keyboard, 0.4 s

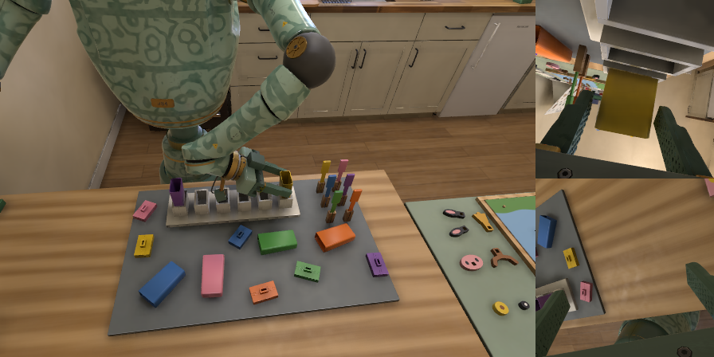R -535 381 416, 38 88 -29, -92 39 -1, 110. L 59 535 507, 88 47 11, -12 0 99, 59. Base. Camera 626, 3 72 70, 100 -4 0

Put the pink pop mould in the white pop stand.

L> r8
